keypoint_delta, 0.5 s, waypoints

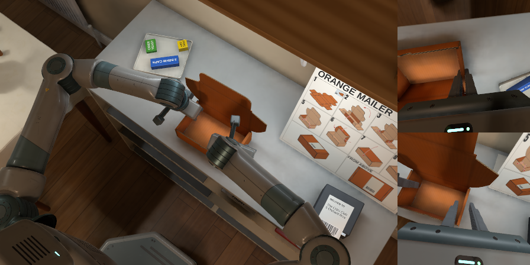R 21 1174 445, 17 90 41, 90 2 -43, 34. L -134 1225 589, 13 97 20, -82 -1 58, 8. Base. Camera 1263, -8 92 39, 100 9 0

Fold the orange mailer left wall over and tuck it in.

R486484472454477526464482562 L501503500501500498494500503 B500500500
